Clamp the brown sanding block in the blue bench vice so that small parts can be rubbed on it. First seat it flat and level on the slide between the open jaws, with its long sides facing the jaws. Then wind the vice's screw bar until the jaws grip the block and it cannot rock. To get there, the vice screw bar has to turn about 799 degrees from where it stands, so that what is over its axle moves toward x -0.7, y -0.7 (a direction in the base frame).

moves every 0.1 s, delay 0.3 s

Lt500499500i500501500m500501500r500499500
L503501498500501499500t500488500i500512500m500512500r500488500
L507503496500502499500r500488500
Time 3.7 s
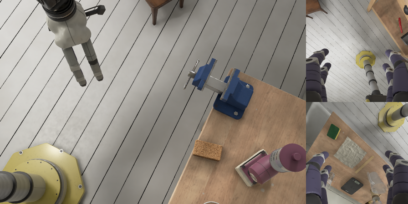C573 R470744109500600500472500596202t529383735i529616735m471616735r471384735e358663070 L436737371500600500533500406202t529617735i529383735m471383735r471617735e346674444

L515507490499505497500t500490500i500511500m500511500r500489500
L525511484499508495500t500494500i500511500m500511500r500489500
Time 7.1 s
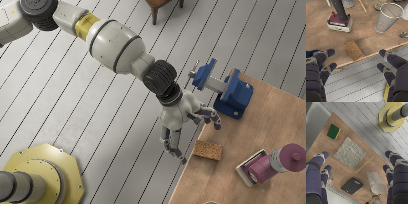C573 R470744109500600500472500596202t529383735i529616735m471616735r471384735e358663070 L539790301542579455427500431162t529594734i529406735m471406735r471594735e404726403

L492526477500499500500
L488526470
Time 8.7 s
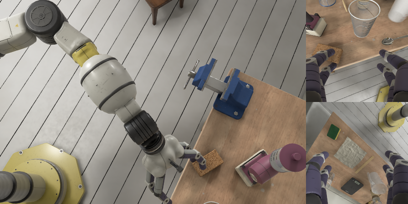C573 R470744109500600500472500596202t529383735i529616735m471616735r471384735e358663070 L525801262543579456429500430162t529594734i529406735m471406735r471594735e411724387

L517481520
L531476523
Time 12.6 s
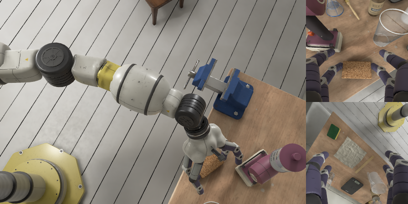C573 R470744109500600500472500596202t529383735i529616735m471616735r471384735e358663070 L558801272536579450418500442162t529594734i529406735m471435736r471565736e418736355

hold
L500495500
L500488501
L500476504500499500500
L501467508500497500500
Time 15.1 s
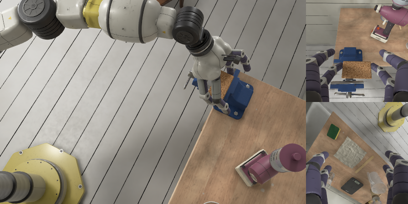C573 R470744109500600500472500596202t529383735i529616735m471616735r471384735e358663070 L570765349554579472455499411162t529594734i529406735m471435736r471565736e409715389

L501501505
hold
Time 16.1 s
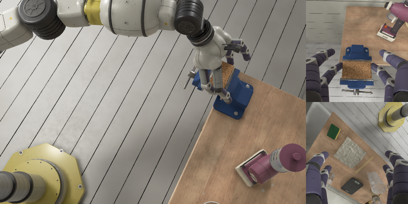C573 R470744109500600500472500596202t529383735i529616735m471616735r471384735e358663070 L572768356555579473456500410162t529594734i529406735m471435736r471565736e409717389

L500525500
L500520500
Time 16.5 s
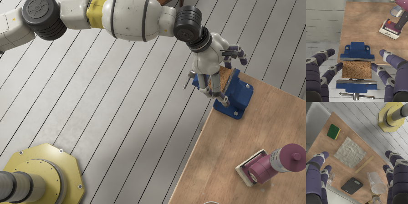C573 R470744109500600500472500596202t529383735i529616735m471616735r471384735e358663070 L572780356554580474456500410162t529594734i529406735m471435736r471565736e409723392

L499505499
L500502500
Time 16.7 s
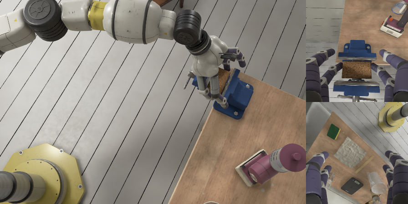C573 R470744109500600500472500596202t529383735i529616735m471616735r471384735e358663070 L572783356555580474456500410162t529594734i529406735m471435736r471565736e409725392

hold
hold
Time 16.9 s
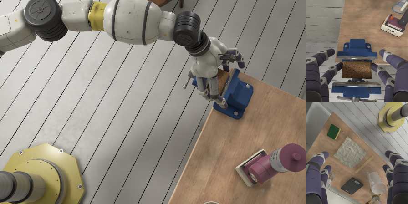C573 R470744109500600500472500596202t529383735i529616735m471616735r471384735e358663070 L572785356555579474456500410162t529594734i529406735m471435736r471565736e409725393

Lm500486500r500514500
Lm500484500r500516500
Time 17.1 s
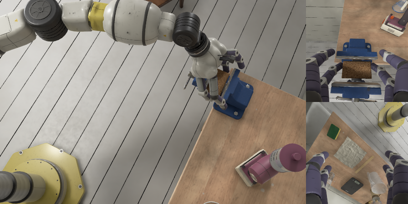C573 R470744109500600500472500596202t529383735i529616735m471616735r471384735e358663070 L572785356555579474456500410162t529594734i529406735m471435736r471565736e409725392

Lm500484499r500516499
Lm500484498r500516498
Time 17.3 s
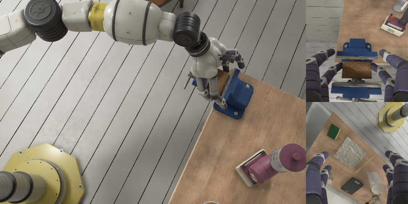C573 R470744109500600500472500596202t529383735i529616735m471616735r471384735e358663070 L572785356555580474456500410162t529594734i529406735m471435736r471565736e409725392

Lm500485498r500515498
Lr500511499
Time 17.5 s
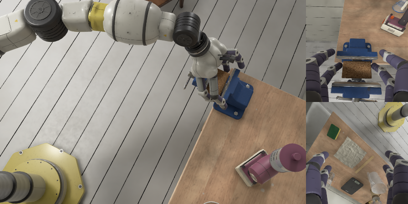C573 R470744109500600500472500596202t529383735i529616735m471616735r471384735e358663070 L572785356554580474456500410162t529594734i529406735m471422737r471577736e409725392

Lm500492500r500508500
Lm500494500r500506500
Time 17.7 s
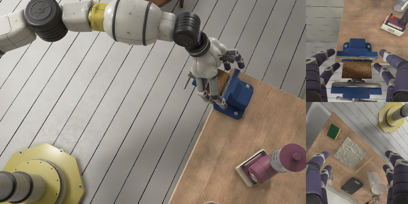C573 R470744109500600500472500596202t529383735i529616735m471616735r471384735e358663070 L572785356555580474456500410162t529594734i529406735m471414735r471586735e409725392

hold
hold
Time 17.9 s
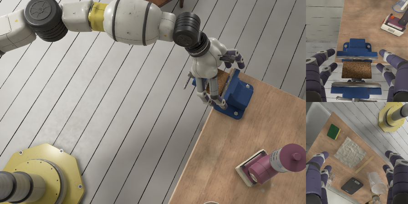C573 R470744109500600500472500596202t529383735i529616735m471616735r471384735e358663070 L572785356555580474456500410162t529594734i529406735m471407734r471593735e409725392

hold
L497497502
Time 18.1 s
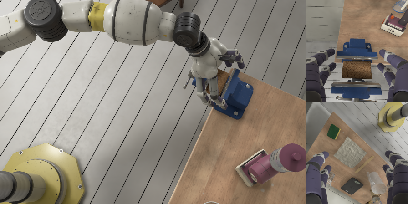C573 R470744109500600500472500596202t529383735i529616735m471616735r471384735e358663070 L572785356555580474456500410162t529594734i529406735m471402735r471598735e409725392

L493493504500501499500
L488489507498501496500
L484489509495501492500
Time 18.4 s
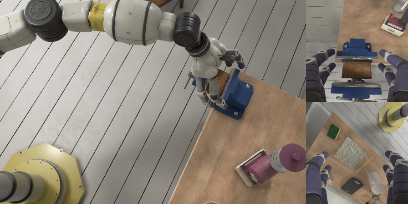C573 R470744109500600500472500596202t529383735i529616735m471616735r471384735e358663070 L572785356555580474456500410162t529594734i529406735m471402735r471598735e409725393

L478492512492502489500
L474494514491503487500
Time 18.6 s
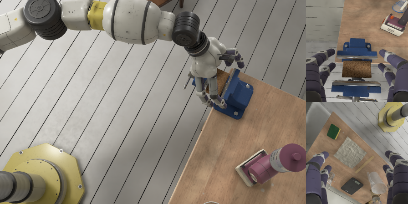C573 R470744109500600500472500596202t529383735i529616735m471616735r471384735e358663070 L570783357555579474456501410162t529594734i529406735m471402735r471598735e406724399

L470497516490504485500
L468500516489504484500e450528561
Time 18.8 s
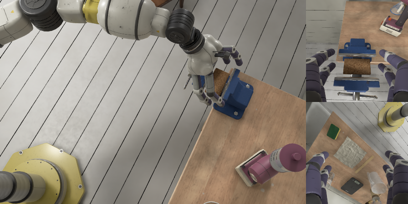C573 R470744109500600501472500596202t529383735i529616735m471616735r471384735e358663069 L567781359561574472456502410162t529594734i529406735m471402735r471598735e399725412

L467505517489504484500e450537553
L468507517489504484500e450543545
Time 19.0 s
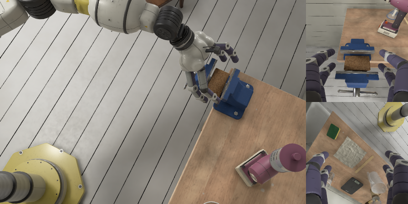C573 R470744109500600501472499596202t529383735i529616735m471616735r471384735e358663069 L562779361567567467455501411162t529594734i529406735m471402735r471598735e390729426

L468509516489504484500e452549537
L468510517489504484500e453552530
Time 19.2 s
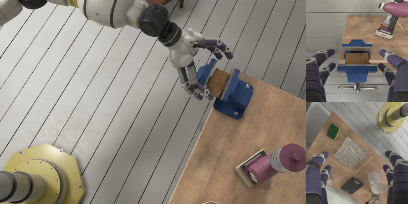C573 R470744109500600501472499596202t529383735i529616735m471616735r471384735e358664069 L556779365574556462454501411162t529594734i529406735m471402735r471598735e379735437

L471510515490504486500e457552522
L478507513492503488500
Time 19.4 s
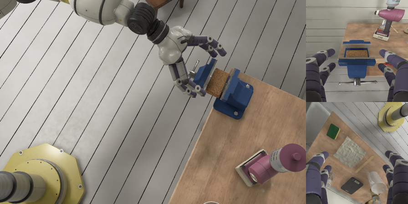C573 R470744109500600501472499596202t529383735i529616735m471616735r471384735e358663069 L549780368578545458452500412162t529594734i529406735m471402735r471598735e370743445

L482507509493503489500
L484506508493502490500
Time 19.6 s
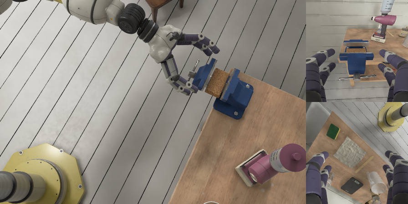C573 R470744109500600501472499596202t529383735i529616735m471616735r471384735e358663069 L543781371582534453450500413162t529594734i529406735m471402735r471598735e361751450

L482508509493502490500
L483505510494501489500e475559491
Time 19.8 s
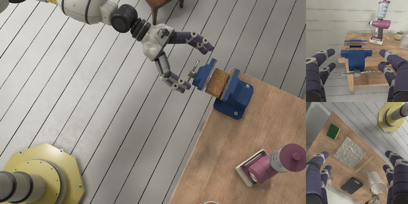C573 R470744109500600501472500596202t529383735i529616735m471616735r471384735e358663069 L539782373583526451449500414162t529594734i529406735m471402735r471598735e356761452

L484507509494501490500e477560486
L487505508494501491500e481559481
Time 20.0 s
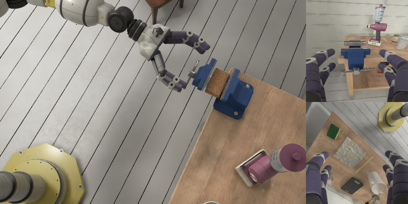C573 R470744109500600501472499596202t529383735i529616735m471616735r471384735e358663069 L535783375584518448448499415162t529594734i529406735m471402735r471598735e351772451

L489506506495501493500
L493503505496500494500
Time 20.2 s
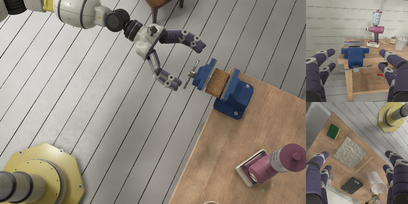C573 R470744109500600501472500596202t529383735i529616735m471616735r471384735e358663069 L532783377584511447447500415162t529594734i529406735m471402735r471598735e346781450

L497501502
L499502500
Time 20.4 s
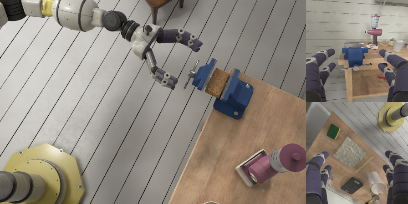C573 R470744109500600500472500596202t529383735i529616735m471616735r471384735e358663069 L529784378584505446446500416162t529594734i529406735m471402735r471598735e342791447

hold
hold
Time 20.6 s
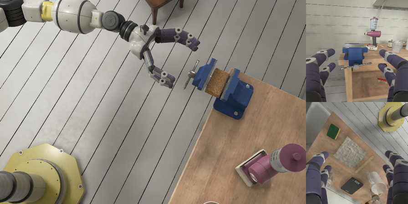C573 R470744109500600500472500596202t529383735i529616735m471616735r471384735e358663070 L527784379584501446446500416162t529594734i529406735m471402735r471598735e341795445

Lt500498500
Lt500489504i500505503m500505503r500495503
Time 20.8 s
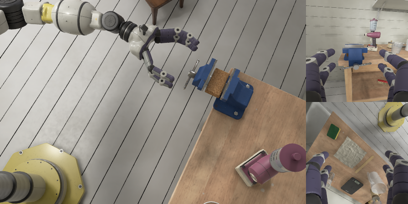C573 R470744109500600500472500596202t529383735i529616735m471616735r471384735e358663070 L527785379584501446446500416162t529594734i529406735m471402735r471598735e341796444

Lt500455512i500517508m500518508r500482508
Lt500415508i500552514m500556515r500444515
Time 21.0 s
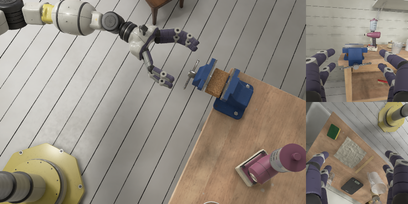C573 R470744109500600500472500596202t529383735i529616735m471616735r471384735e358663070 L527785379584500446446500416162t529594734i529406735m471402735r471598735e341796444

Lt500388488i500571510m500575510r500425510
Lt500393465i500553505m500556505r500444505
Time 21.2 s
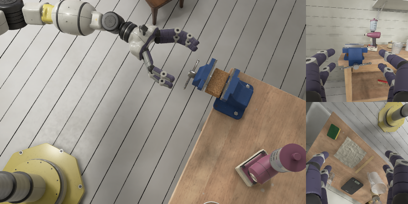C573 R470744109500600500472500596202t529383735i529616735m471616735r471384735e358663070 L527785379584500446446500416151t529585737i529409737m471404736r471596736e341796444

Lt500434468i500527500m500534499r500465499
Lt500466479i500519498m500507500r500493500
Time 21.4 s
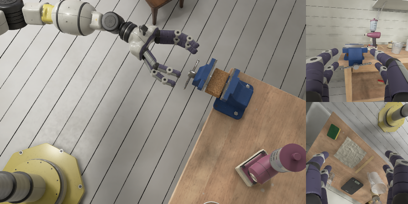C573 R470744109500600500472500596202t529383735i529616735m471616735r471384735e358663070 L528785379584500446446500416060t529524746i529438748m471436748r471564748e341796444

Lt498482487i500531496m500503498r500497498
Lt490491491i500541482m500508486r500493486
